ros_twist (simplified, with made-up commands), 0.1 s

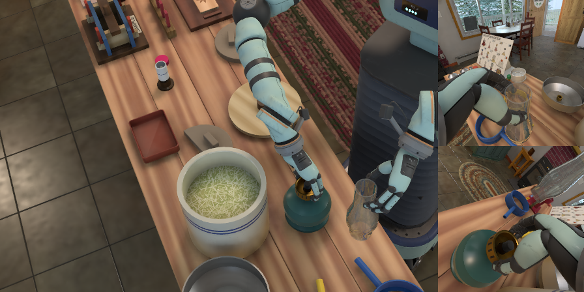R 558 -8 131, 1 -2 -100, 26 97 -2, 51, tips 13 8 104, 18 71 105, 4 71 105. L 594 164 314, 41 -49 -77, -76 -65 1, 36, tips 12 -14 104, 18 -63 105, 4 -62 105. Base. Camera 1182 440 1367, -38 -45 -81, -66 75 -10

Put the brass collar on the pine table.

right_twist: {linear: {x: -0.003, y: 0.004, z: 0.000}, angular: {x: 0.04, y: -0.02, z: 1.10}}
right_gripper: {position: 0.036}
right_thumb: {thumb_x: 0.000, thumb_y: 0.000, thumb_z: 0.000}
right_index: {index_x: 0.000, index_y: 0.000, index_z: 0.000}
right_middle: {middle_x: 0.000, middle_y: 0.000, middle_z: 0.000}
left_twist: {linear: {x: 0.000, y: 0.000, z: 0.000}, angular: {x: 0.00, y: 0.00, z: 0.00}}
left_gripper: {position: 0.021}
left_thumb: {thumb_x: 0.000, thumb_y: 0.000, thumb_z: 0.000}
left_index: {index_x: 0.000, index_y: 0.000, index_z: 0.000}
left_middle: {middle_x: 0.000, middle_y: 0.000, middle_z: 0.000}
cmd_vel: {linear: {x: 0.000, y: 0.000}, angular: {z: 0.00}}
